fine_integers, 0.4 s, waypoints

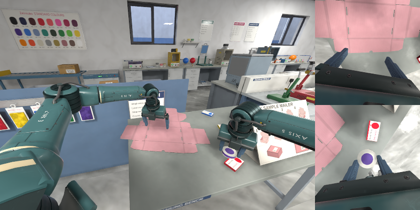R 568 -5 962, 25 -1 -97, 0 -100 1, 54. L 545 344 969, 23 0 -97, 26 -96 7, 110. Base. Head 33 26. Camera 106 50 1342, 75 49 -43, 55 -84 0
56765,-489,96156,31109,-18,3951,5391,54495,34409,96902,30565,4197,3570,11000,0,0,0,5811,4480

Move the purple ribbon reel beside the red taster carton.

56800,-482,96120,31119,-27,3952,4568,54552,34436,96833,30572,4199,3549,11000,9412,-5320,1919,5811,4482
